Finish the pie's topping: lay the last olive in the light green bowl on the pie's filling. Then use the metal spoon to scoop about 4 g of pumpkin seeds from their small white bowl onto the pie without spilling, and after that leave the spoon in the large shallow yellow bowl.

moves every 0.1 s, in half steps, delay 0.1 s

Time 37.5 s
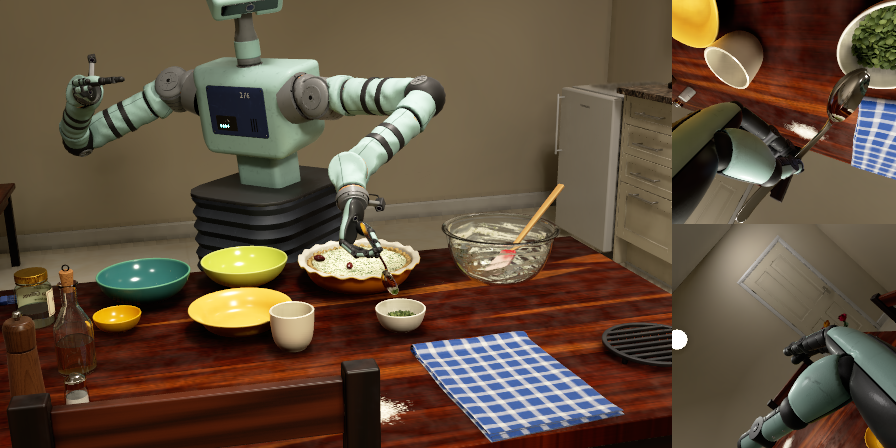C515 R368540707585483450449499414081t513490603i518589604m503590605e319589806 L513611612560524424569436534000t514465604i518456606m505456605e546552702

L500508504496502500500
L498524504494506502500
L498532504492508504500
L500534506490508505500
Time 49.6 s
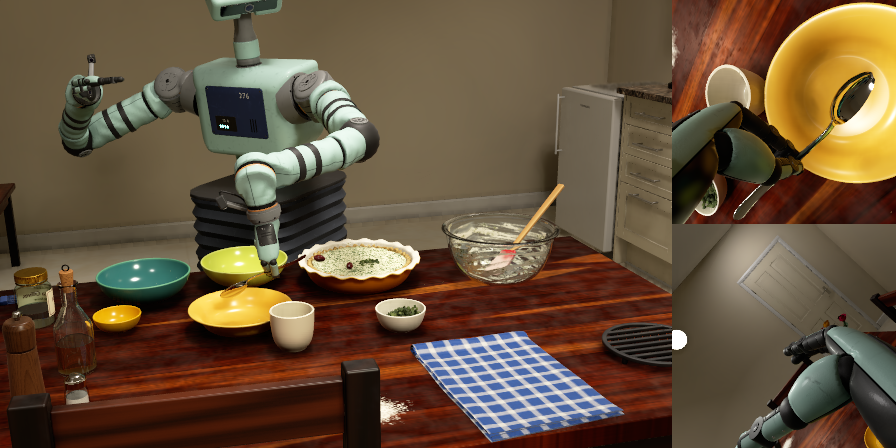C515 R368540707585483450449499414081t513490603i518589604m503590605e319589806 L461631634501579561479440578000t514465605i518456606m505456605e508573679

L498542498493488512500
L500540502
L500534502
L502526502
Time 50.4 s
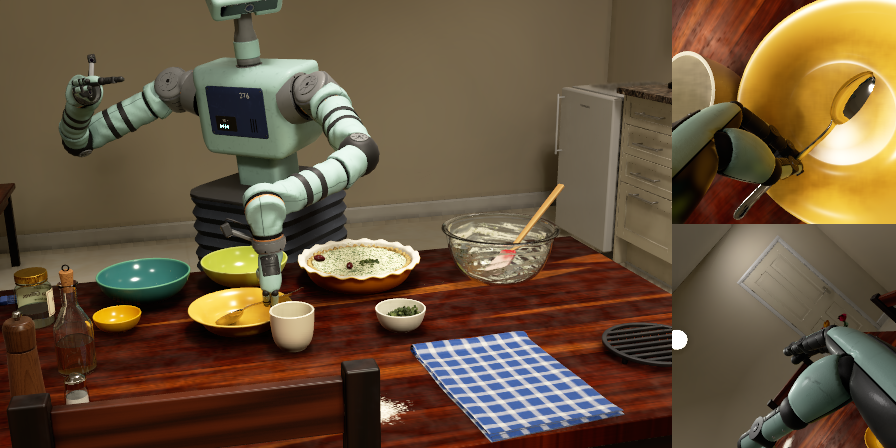C515 R368540708585483450449499414081t513490603i518589604m503590605e319589806 L460644633493581559479441578000t514465605i518456606m505456605e508580681

R500498502
hold
Lt503476488i498518491m499508495
Lt501492497i500506498m499503499
Lt500501500i500499500m500499500
Lt500501500
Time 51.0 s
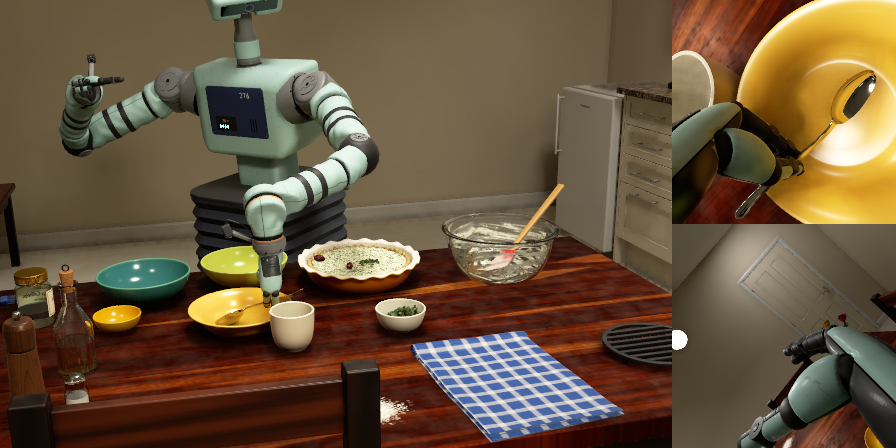C515 R368540707585483450449499414081t513490603i518589604m503590605e319589806 L460644633493581559479442578000t514467605i518455606m504455605e508580681

Lt500501500i499498500m501498500
Lt500502500i499498500m501498500
Lt500506499i500494499m501494499
Lt499511499i500487499m500489500
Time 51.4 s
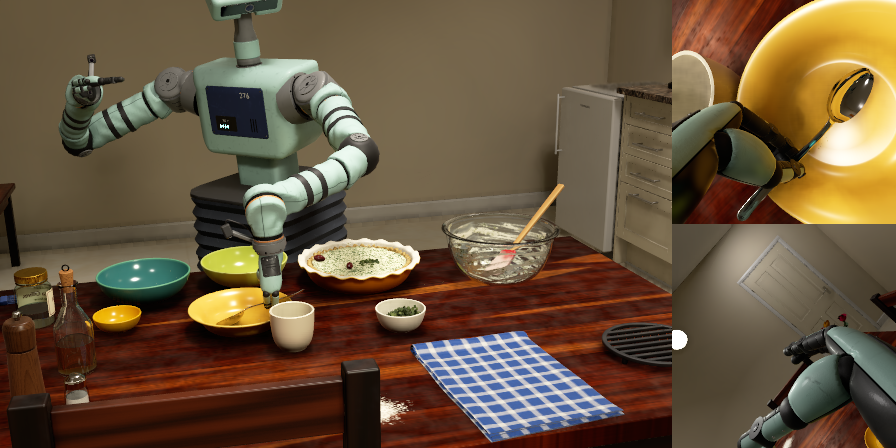C515 R368540707585483450449499414081t513490603i518589604m503590605e319589806 L460644633493581559479442578005t514469605i517452606m506452605e508580681

Lt499509500i500489499m499490501
Li500494500m498495501
hold
Li500501500
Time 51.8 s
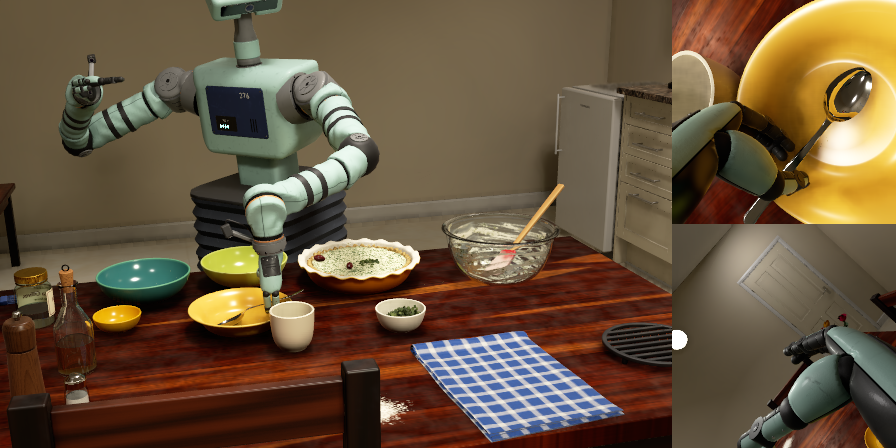C515 R368540707585483450449499414081t513490603i518589604m503590605e319589806 L460644633493581559479442578023t513478605i518442605m504444606e508580681

L500496502t500502500i500499500m499498500
L502486496t500507500i500494500m500492500
L501476490498500500500t500508500i500492500m500491500
L499470490492500498500t500507500
L500466494484500495500
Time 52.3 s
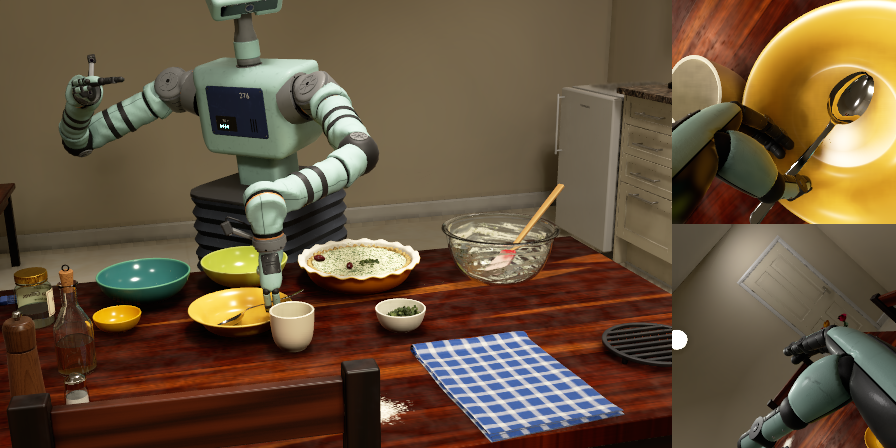C515 R368540707585483450449499414081t513490603i518589604m503590605e319589806 L460641631493582557478443579036t513484605i518436605m504436606e508578680

L500462500473500492500
L498458504467500490500
L496450506465500490500
L496440504469500490500
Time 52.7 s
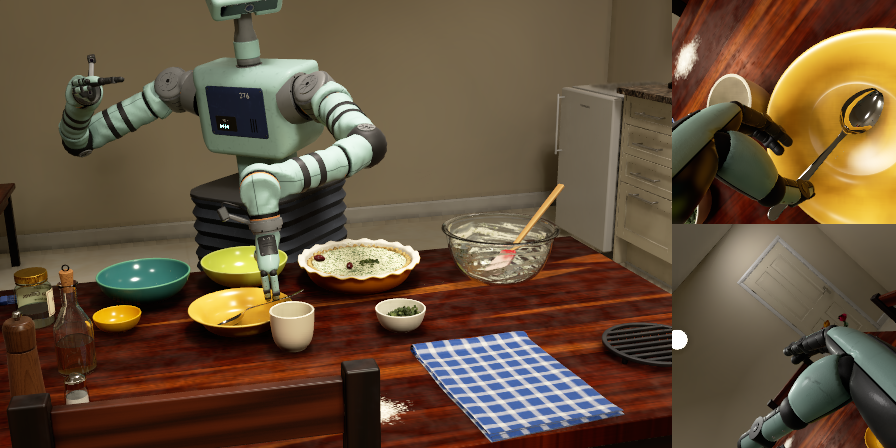C515 R368540707585483450449499414081t513490603i518589604m503590605e319589806 L460633630499592539475462589040t513487605i518435605m504434606e515572681

L498426502480500493500
L498416502490500497500
L500418504498500498500
L500426502
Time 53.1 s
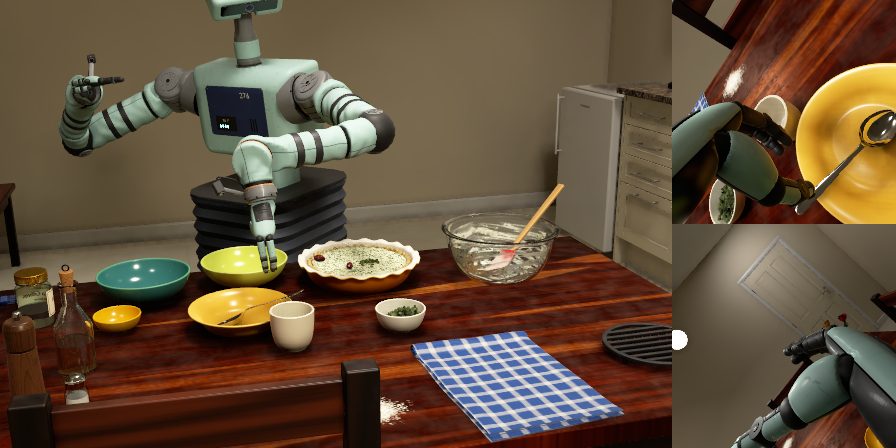C515 R368540707585483450449499414081t513490603i518589604m503590605e319589806 L460616630503597525474477594040t513487605i518435605m504434606e517564681

L500444502e494484496
L500466502
L500484502
hold
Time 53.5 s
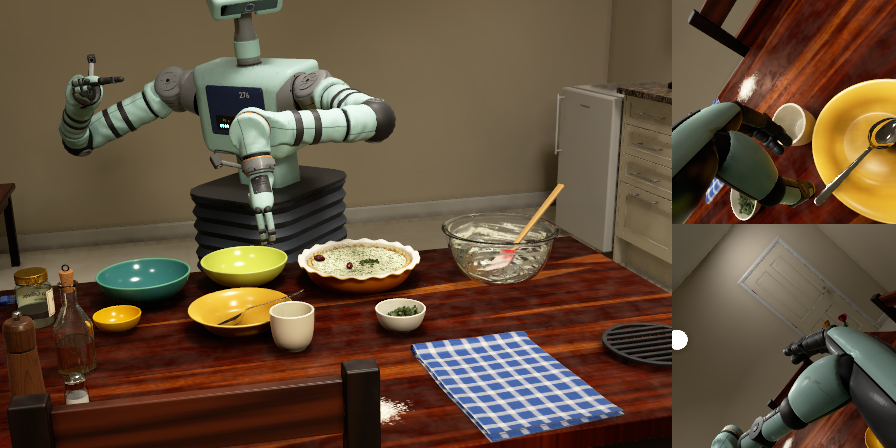C515 R368540707585483450449499414081t513490603i518589604m503590605e319588807 L460607630503597526474476594040t513487605i518435605m504434606e517561680

hold
hold
hold
hold
